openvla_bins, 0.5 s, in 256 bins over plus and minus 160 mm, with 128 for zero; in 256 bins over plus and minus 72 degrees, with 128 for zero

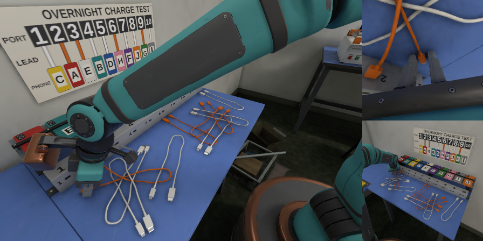R -244 174 422, -36 82 45, 31 56 -77, 21. Camera 403, -2 -80 -59

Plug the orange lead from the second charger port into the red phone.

128 128 128 128 128 128 0
